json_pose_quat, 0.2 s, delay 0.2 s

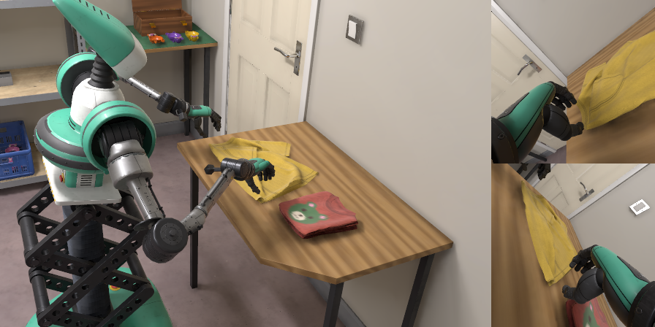R 517 -184 841, 44 3 -90, 62 71 33, 40, tips 15 19 124, 21 75 125, 4 74 125, -13 75 121, -27 77 110. L 510 223 838, 38 0 -92, -92 0 -38, 41, tips 15 -19 124, 21 -74 125, 4 -75 125, -13 -75 122, -28 -77 109. Base. Camera -210 -1483 1799, 39 76 -51, 90 -43 5
{"right": {"position": [0.517, -0.184, 0.841], "rotation": [0.202, 0.368, 0.902, 0.101], "gripper": 0.040, "thumb": [0.015, 0.019, 0.124], "index": [0.021, 0.075, 0.125], "middle": [0.004, 0.074, 0.125], "ring": [-0.013, 0.075, 0.121], "little": [-0.027, 0.077, 0.110]}, "left": {"position": [0.510, 0.223, 0.838], "rotation": [0.138, -0.692, 0.695, -0.137], "gripper": 0.041, "thumb": [0.015, -0.019, 0.124], "index": [0.021, -0.074, 0.125], "middle": [0.004, -0.075, 0.125], "ring": [-0.013, -0.075, 0.122], "little": [-0.028, -0.077, 0.109]}, "base": [0.000, 0.000, 0.000]}

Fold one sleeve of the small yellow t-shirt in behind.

{"right": {"position": [0.535, -0.192, 0.866], "rotation": [0.115, 0.475, 0.870, 0.063], "index": [0.021, 0.075, 0.126], "middle": [0.004, 0.074, 0.126]}, "left": {"position": [0.528, 0.226, 0.863], "rotation": [0.070, -0.702, 0.705, -0.067], "middle": [0.004, -0.076, 0.125]}}
